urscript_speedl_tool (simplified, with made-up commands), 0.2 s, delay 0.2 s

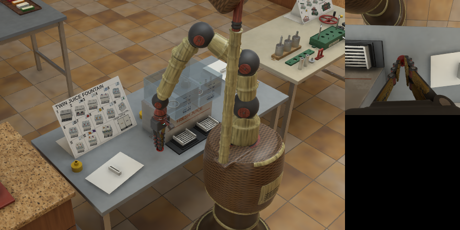R -50 1536 1761, -1 100 0, -70 -1 -72, 12. Base. Camera 1616, 1 61 79, 100 -1 0

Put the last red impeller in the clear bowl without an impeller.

speedl(in_tool([-0.022, -0.047, -0.264, 0.00, 0.00, 0.13]), a=5)
rq_move(241)
set_base([0.000, 0.000, 0.00])
